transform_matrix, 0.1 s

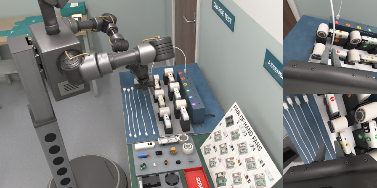R 461 -135 100, 28 14 -95, 87 -45 19, 28. L 551 25 120, 77 -27 -57, -34 -94 -2, 10. Base. Camera -126 -1417 1105, 32 75 -58, 90 -44 -8
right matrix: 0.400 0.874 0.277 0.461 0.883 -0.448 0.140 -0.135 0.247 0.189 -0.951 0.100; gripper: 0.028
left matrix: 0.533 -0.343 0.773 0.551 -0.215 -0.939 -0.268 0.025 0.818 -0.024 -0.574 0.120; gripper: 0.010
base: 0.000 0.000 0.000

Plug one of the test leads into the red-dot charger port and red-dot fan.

right matrix: 0.396 0.879 0.266 0.460 0.886 -0.442 0.142 -0.137 0.242 0.179 -0.953 0.099
left matrix: 0.522 -0.334 0.785 0.555 -0.196 -0.942 -0.271 0.015 0.830 -0.013 -0.557 0.112; gripper: 0.000
base: 0.000 0.000 -0.001
